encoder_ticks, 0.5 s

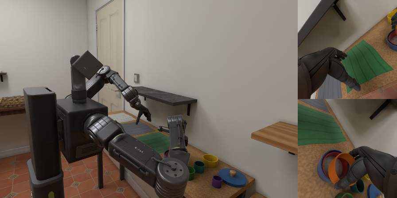R joints 30 74 -21 130 71 -71 23, 443 -273 86, 0 0 -100, 92 40 0, 81, tips 13 -10 103, 18 89 104, 3 86 105, -11 83 102, -23 84 88. L joints 128 16 -105 122 83 -77 106, 415 -23 171, 0 0 -100, -100 0 0, 81, tips 13 10 103, 18 -89 104, 3 -90 105, -11 -90 102, -24 -88 86. Torso joints 614. Base. Camera -204 -803 519, 63 75 -20, 77 -64 3
2388,2892,1803,3522,2857,1236,2306,81,13,-10,103,18,89,104,3,86,105,-11,83,102,-23,84,88,3504,2235,851,3431,2990,1173,3252,81,13,10,103,18,-89,104,3,-90,105,-11,-90,102,-24,-88,86,614,0,0,2048

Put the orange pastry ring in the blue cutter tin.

2469,2850,1717,3525,2818,1211,2349,70,12,-7,103,18,86,105,3,83,105,-11,82,102,-23,84,88,3504,2234,851,3431,2990,1174,3253,81,13,10,103,18,-89,104,3,-90,105,-11,-90,102,-24,-88,86,615,0,0,2048
